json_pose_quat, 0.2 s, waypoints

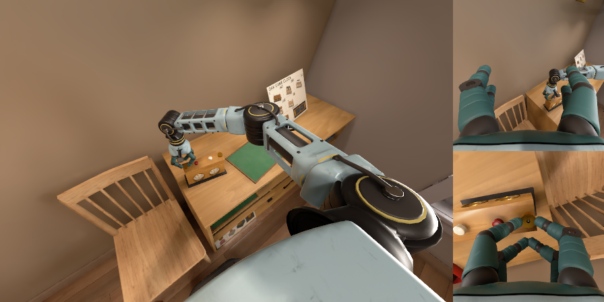R 569 -114 130, 0 0 -100, 31 95 0, 17, tips 18 -16 130, 19 17 131, -19 5 126, -19 -5 126. L 435 198 561, 79 -60 -14, -61 -79 -1, 112, tips 19 66 131, 19 -66 131, -19 -66 131, -19 66 131. Base. Head -33 48. Camera 119 -42 675, 55 -37 -75, -55 -83 0
{"right": {"position": [0.569, -0.114, 0.130], "rotation": [0.002, 0.155, 0.988, 0.001], "gripper": 0.017, "thumb": [0.018, -0.016, 0.130], "index": [0.019, 0.017, 0.131], "middle": [-0.019, 0.005, 0.126], "ring": [-0.019, -0.005, 0.126]}, "left": {"position": [0.435, 0.198, 0.561], "rotation": [0.209, 0.714, -0.245, 0.621], "gripper": 0.112, "thumb": [0.019, 0.066, 0.131], "index": [0.019, -0.066, 0.131], "middle": [-0.019, -0.066, 0.131], "ring": [-0.019, 0.066, 0.131]}, "base": [0.000, 0.000, 0.000], "head": [-0.584, 0.845]}

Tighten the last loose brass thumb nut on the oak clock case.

{"right": {"rotation": [0.001, 0.168, 0.986, 0.000], "gripper": 0.001, "thumb": [0.019, 0.006, 0.118], "index": [0.019, -0.018, 0.109], "middle": [-0.019, -0.015, 0.113], "ring": [-0.019, 0.015, 0.112]}, "left": {"position": [0.436, 0.198, 0.561], "rotation": [0.208, 0.715, -0.245, 0.621]}}
